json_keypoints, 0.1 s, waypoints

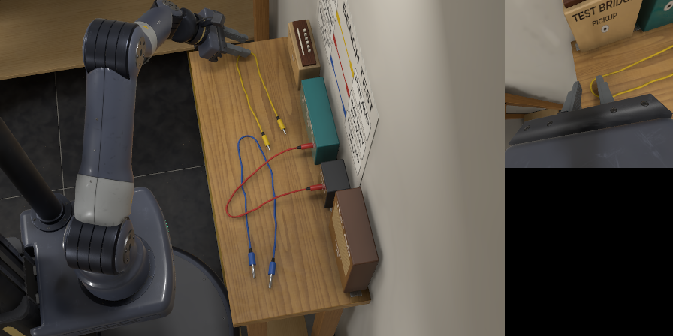R 429 469 37, 76 -4 -65, -5 -100 0, 30. Camera 276 -509 1538, 7 40 -91, 98 -21 -2
{"arm": {"points": [337.6, 474.9, 114.6, 430.5, 494.7, 37.0, 427.8, 444.3, 37.2]}}

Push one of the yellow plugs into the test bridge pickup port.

{"arm": {"points": [338.2, 467.9, 126.6, 431.4, 489.5, 49.8, 429.5, 439.1, 49.9]}}
